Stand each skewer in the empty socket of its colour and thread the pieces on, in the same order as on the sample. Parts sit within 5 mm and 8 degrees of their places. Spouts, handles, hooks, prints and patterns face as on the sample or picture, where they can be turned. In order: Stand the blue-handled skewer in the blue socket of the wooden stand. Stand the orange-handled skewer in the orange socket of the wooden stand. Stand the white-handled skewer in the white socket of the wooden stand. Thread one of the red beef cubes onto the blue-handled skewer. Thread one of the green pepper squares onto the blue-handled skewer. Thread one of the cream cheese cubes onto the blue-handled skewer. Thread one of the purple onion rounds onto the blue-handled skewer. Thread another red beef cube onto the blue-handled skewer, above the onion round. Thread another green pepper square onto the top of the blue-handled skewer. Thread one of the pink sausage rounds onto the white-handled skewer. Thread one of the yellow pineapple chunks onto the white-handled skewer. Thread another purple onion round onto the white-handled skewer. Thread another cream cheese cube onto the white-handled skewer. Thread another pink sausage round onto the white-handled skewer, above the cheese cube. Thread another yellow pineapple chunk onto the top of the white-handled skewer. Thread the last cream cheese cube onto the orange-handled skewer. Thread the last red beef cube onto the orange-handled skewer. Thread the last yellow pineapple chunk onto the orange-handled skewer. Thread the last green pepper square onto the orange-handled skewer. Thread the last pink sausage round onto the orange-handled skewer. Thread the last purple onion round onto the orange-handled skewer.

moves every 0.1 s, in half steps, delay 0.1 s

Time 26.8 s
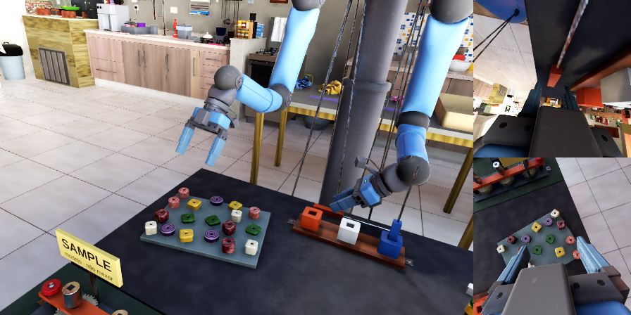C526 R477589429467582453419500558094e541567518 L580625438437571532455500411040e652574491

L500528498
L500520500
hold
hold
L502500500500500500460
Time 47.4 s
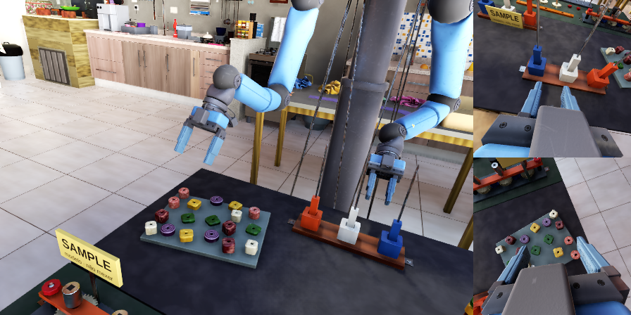C526 R475588431466582453419500558094e538567520 L603610425464556425410499543040e686559516

B507461495
B508454495
B510448494
B511443493
B511439493
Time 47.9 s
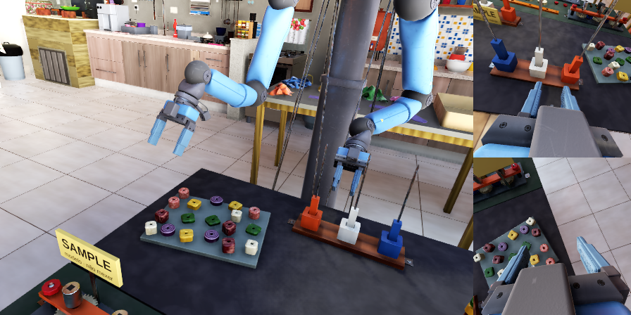C526 R452589443466582454420500560094e517567531 L580610435463556426410499544040e665559524

B512436492
B512434492
B512432492
B512432492
B513432491
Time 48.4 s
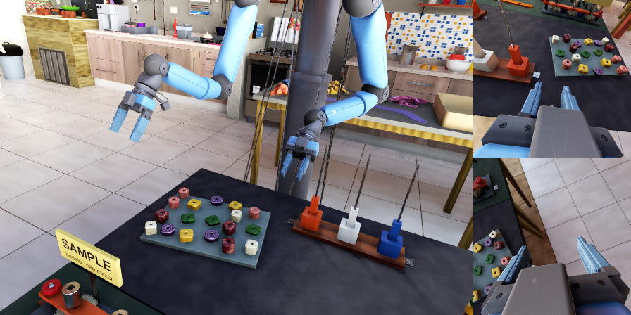C526 R416589464465582455422500562094e484567550 L544610452461556427412499547040e632559538

B513434492
B512437492
B511441493
B510445493
B509450494
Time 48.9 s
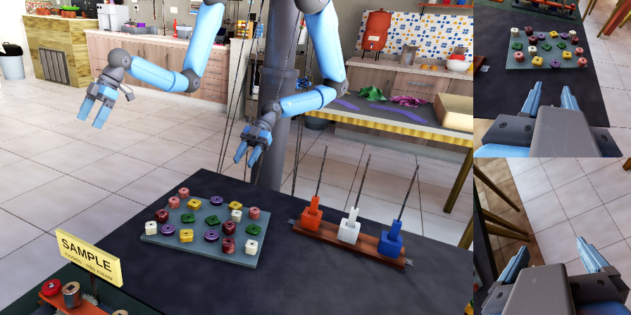C526 R381589486463582456424501565094e452567569 L508610470459556428413499550040e599559553

B508456495
B507463496
B506470496
B504478497
B502486498
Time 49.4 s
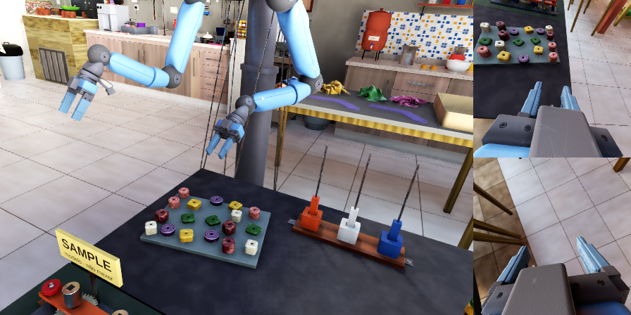C526 R359589500462582456425501566094e431567582 L486610482457556429414499551040e578559563

hold
hold
L504500499500500500500
hold
hold
